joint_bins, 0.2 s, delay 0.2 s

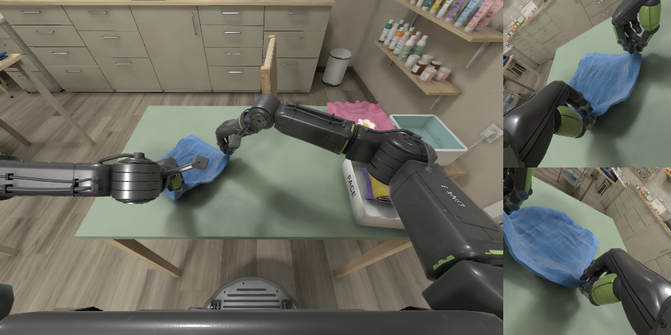R joints 74 16 -80 82 69 -53 7, 532 75 55, 3 5 -100, 52 85 6, 0, tips 16 42 123, 21 57 125, 4 56 124, -12 52 122, -28 54 110. L joints 89 56 -103 142 42 -91 111, 382 197 71, 3 -6 -100, -94 -35 -1, 1, tips 17 -42 123, 20 -58 125, 4 -57 125, -12 -53 122, -27 -55 109. Torso joints 360. Base. Head 0 52. Camera 98 1 522, 61 0 -79, 0 -100 0

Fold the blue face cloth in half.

135 140 130 153 116 117 165 0 128 128 128 128 128 128 128 127 128 128 128 128 128 128 128 140 134 136 121 145 140 100 0 128 128 128 128 128 128 128 128 128 128 128 128 128 128 128 128 128 128 128 128 128
